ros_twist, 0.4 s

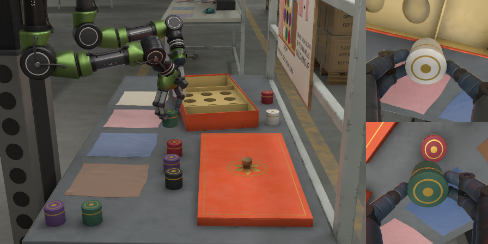R 420 -59 941, 0 0 -100, -57 -82 0, 44, tips 0 -31 145, 12 30 147, -12 31 147. L 404 294 938, 0 0 -100, 37 -93 0, 44, tips 0 31 145, 12 -31 146, -12 -30 147. Base. Camera 663 -1619 1480, -12 93 -34, 99 12 -2

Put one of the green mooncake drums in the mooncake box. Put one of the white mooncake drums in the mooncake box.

right_twist: {linear: {x: 0.001, y: 0.001, z: 0.000}, angular: {x: 0.00, y: 0.00, z: 0.00}}
right_gripper: {position: 0.030}
right_thumb: {thumb_x: 0.000, thumb_y: 0.000, thumb_z: 0.000}
right_index: {index_x: 0.000, index_y: 0.000, index_z: 0.000}
right_middle: {middle_x: 0.000, middle_y: 0.000, middle_z: 0.000}
left_twist: {linear: {x: 0.001, y: 0.001, z: -0.001}, angular: {x: 0.00, y: 0.00, z: 0.00}}
left_gripper: {position: 0.029}
left_thumb: {thumb_x: 0.000, thumb_y: 0.000, thumb_z: 0.000}
left_index: {index_x: 0.000, index_y: 0.000, index_z: 0.000}
left_middle: {middle_x: 0.000, middle_y: 0.000, middle_z: 0.000}
cmd_vel: {linear: {x: 0.008, y: 0.273}, angular: {z: 0.000}}
